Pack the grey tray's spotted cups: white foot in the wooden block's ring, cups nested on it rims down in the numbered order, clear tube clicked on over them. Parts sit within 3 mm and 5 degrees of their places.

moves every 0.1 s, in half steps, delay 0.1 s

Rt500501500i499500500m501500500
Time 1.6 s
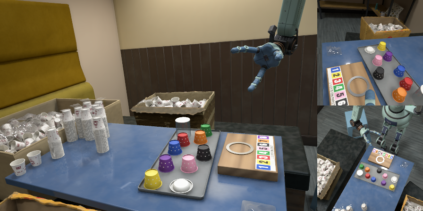C517 R570533446430517431438534571142t500418647i571541647m429541647e624441460

R494506495500496500500t500512500i490494500m510494500
R483514485501492498500
R470520476506488492500t500511499i491495499m509495499
R463524471511484483500t500507499i491495499m509495499
R461526467515484478500t500506500i490495500m510495500
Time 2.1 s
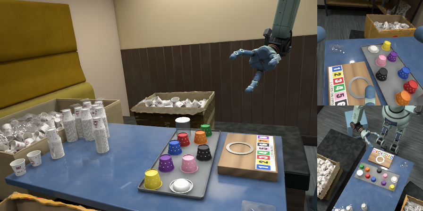C517 R565537442436522426435535567121t500431647i560534647m440534647e621443459

R459526466519484476500t500505500i490494500m510494500
R461526467521484475500t500506500i489494500m511494500
R461526467524486474500t500507500i490494500m510494500
R463524466526490475500t500508500i490494500m510494500
R465524467528492476500t500508500i490494500m510494500
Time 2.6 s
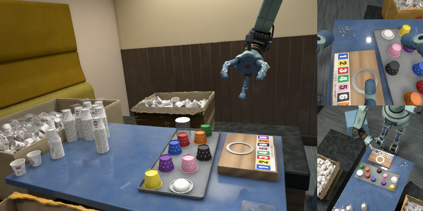C517 R555545433455549425433537565092t500441646i544526647m456526647e612439449

R465524467528494476500t500508500i496497500m504497500
R465526467529496477500t500509500i496497500m504497500
R465526467532498480500t500510500i497498500m503498500
R466526465533500483500t500503500i494497499m506497499
R466526465535502484500t500514497i480488494m521488494
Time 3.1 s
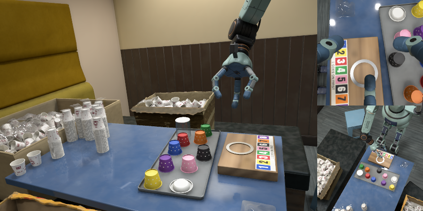C517 R546553424471575441438532571070t500455647i536521647m464521647e606434436

R464526464536504487500t500505499i494497499m506497499
R464528464536508491500t500517497i485491495m515491495
R465530463536510495500t500497502i510506503m489506503
R464530460535510502500
R462532459535512506500t500492502
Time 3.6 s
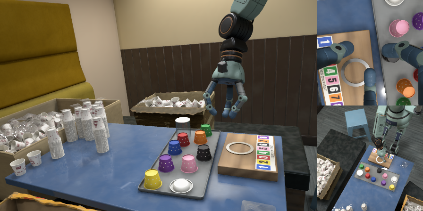C517 R536561415475592471445511582047t500465646i526515645m474515645e600431421

R459536457532514512500
R459538457530514517500
R460540455526514520500i501501500
R454540453519514525500
R449544450513514531500
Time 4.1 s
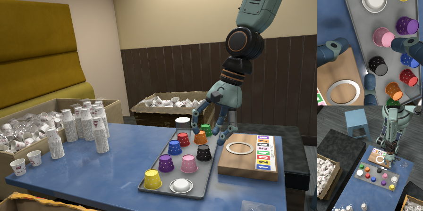C517 R525571404461592500456481588064t500460647i534520647m465520647e592436406

R444550446506512537500
R444554450502508532500
R447556463499506524500
R455550478499504515500
R468540493500502509500
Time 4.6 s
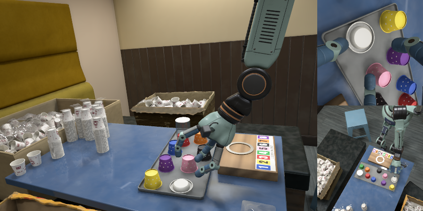C517 R510584392438578507471468590064t500460647i535520647m465520647e582453395

R480524499500500504500
R493510501
hold
hold
R487508505
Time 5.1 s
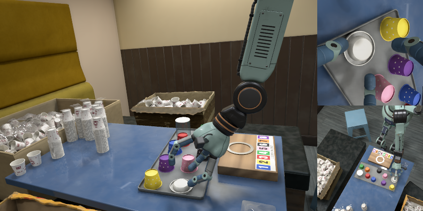C517 R506588391436577507472468590064t500460647i535520647m465520647e579460394

R472516506
R467524508
R468528506
R478524505
R490520502
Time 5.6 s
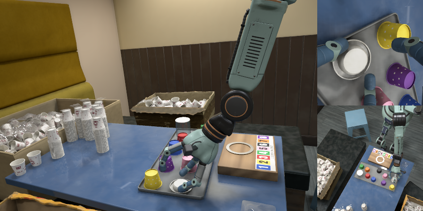C517 R499594393436577507472468590064t500460647i535520647m465520647e577466395

hold
R502506501
hold
Rt500497501
Rt500498501i496497500m505498500
R502504501t500499500
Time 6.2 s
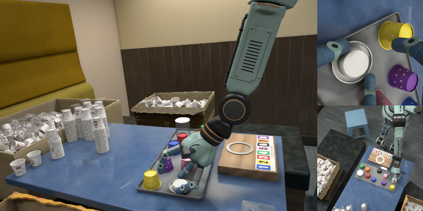C517 R498595393436577507472468591063t500462646i535520647m465520647e576469395

R502502501i496497500
Rt500501500i499500500m501499500
Rt500504500i496498499m504497499
Ri496498499
hold
Rt500504499m504496498
